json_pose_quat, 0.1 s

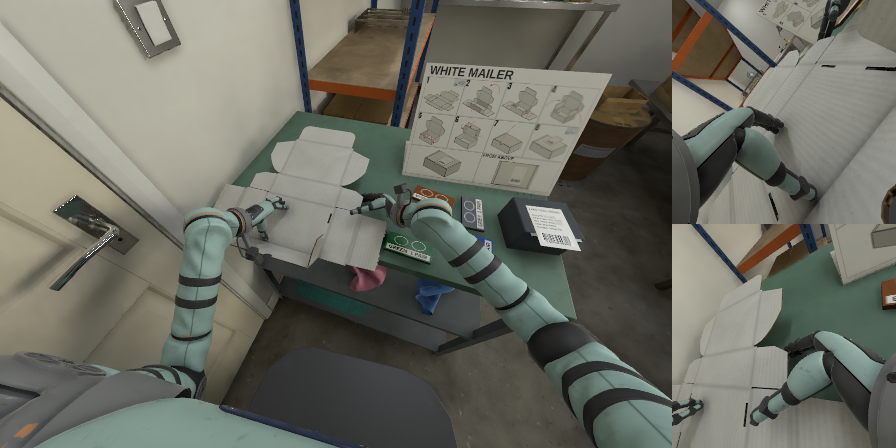R 535 56 45, -3 95 -31, 91 -10 -41, 81, tips 13 -10 103, 17 90 104, 4 90 105. L 456 270 17, 30 -4 -95, -91 28 -30, 81, tips 13 11 103, 18 -89 104, 4 -90 105. Base. Camera 138 17 501, 57 15 -81, 21 -98 -3
{"right": {"position": [0.535, 0.056, 0.045], "rotation": [0.501, -0.676, -0.446, -0.305], "gripper": 0.081, "thumb": [0.013, -0.010, 0.103], "index": [0.017, 0.090, 0.104], "middle": [0.004, 0.090, 0.105]}, "left": {"position": [0.456, 0.270, 0.017], "rotation": [0.109, -0.590, 0.792, -0.108], "gripper": 0.081, "thumb": [0.013, 0.011, 0.103], "index": [0.018, -0.089, 0.104], "middle": [0.004, -0.090, 0.105]}, "base": [0.000, 0.000, 0.000]}

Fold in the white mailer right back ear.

{"right": {"position": [0.539, 0.084, 0.044], "rotation": [0.500, -0.677, -0.446, -0.305], "thumb": [0.013, -0.011, 0.103], "middle": [0.004, 0.089, 0.106]}, "left": {"position": [0.457, 0.270, 0.013], "rotation": [0.110, -0.590, 0.792, -0.109], "thumb": [0.014, 0.009, 0.103], "middle": [0.004, -0.089, 0.106]}}
